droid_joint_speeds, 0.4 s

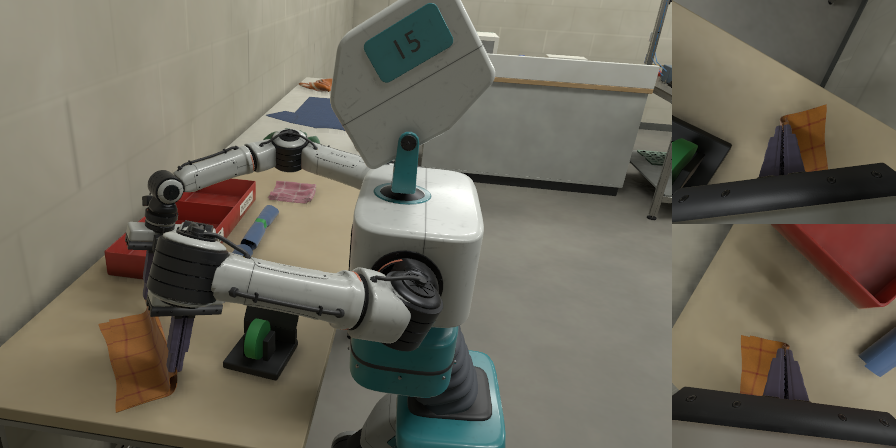R joints 99 19 -108 66 102 -68 -80, 618 -102 61, 17 12 -98, -80 -56 -21, 2. L joints 111 25 -116 106 93 -74 22, 463 122 61, 17 12 -98, 80 56 21, 2. Torso joints 294. Base. Camera 65 946 770, 11 -90 -42, -99 -15 5

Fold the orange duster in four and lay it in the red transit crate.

[-0.05, 0.10, -0.04, 0.17, -0.05, 0.00, 0.07, 1.00, -0.11, -0.04, 0.00, 0.06, -0.02, 0.07, 0.11, 1.00, 0.000, 0.000, 0.000, 0.000]
